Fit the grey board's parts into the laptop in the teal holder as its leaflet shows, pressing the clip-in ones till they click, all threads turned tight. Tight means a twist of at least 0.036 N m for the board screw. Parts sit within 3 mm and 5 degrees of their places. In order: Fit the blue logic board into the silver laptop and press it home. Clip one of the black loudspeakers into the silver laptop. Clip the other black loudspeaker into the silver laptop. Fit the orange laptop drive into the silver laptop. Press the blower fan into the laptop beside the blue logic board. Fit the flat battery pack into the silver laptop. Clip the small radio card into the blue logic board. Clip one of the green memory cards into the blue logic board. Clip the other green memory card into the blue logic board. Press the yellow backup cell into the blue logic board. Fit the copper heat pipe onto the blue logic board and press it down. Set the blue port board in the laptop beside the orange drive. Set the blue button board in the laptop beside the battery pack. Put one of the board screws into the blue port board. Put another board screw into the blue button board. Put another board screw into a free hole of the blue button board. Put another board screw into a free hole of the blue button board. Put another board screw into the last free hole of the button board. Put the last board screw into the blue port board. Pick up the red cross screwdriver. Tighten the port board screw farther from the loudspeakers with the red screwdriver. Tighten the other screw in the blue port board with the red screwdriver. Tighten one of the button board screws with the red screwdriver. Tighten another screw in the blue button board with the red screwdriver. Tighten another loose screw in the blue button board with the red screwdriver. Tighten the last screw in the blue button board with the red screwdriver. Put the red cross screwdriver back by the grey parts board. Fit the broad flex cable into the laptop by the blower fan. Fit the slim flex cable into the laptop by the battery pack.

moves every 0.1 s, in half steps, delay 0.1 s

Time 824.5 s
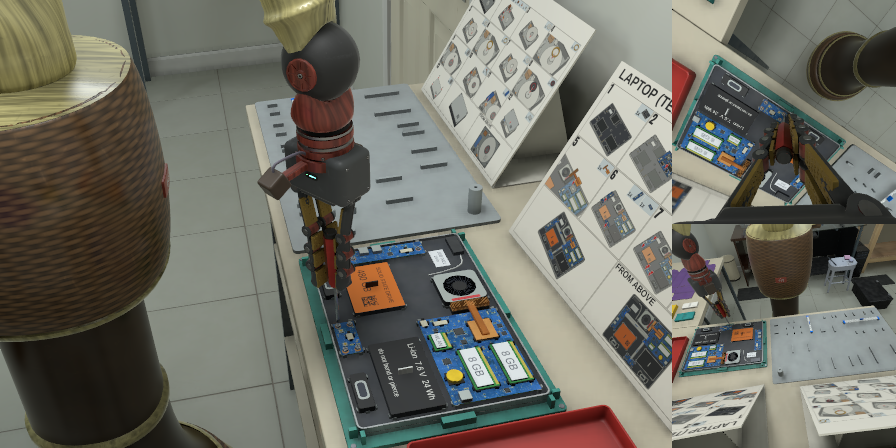C534 R494644436500600500419500558016e452480457

R496496502499434499500
hold
R497496503500496500500
R499496501
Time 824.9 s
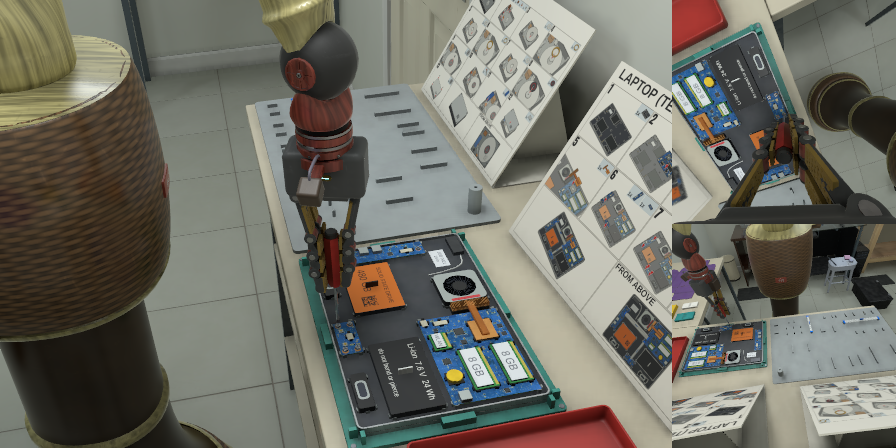C534 R494644436501600500401501513016e451480457

hold
hold
hold
hold
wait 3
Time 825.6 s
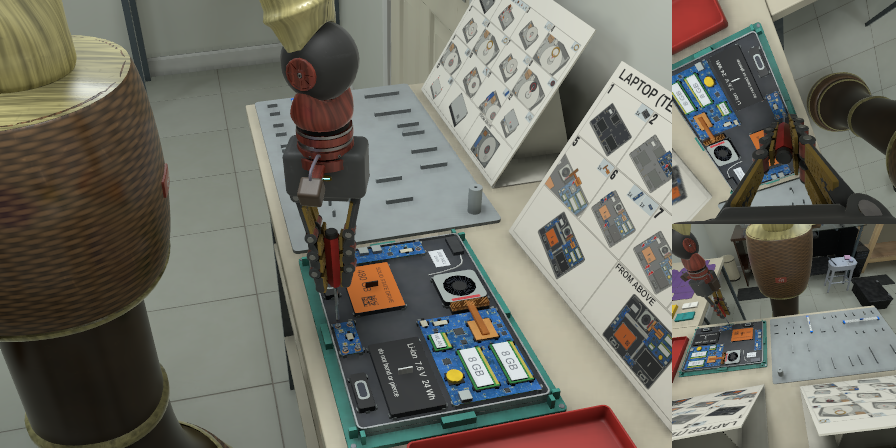C534 R494644436500600500401500513016e451480457

hold
R497502503
R496506502
R496506502
R497502500
hold
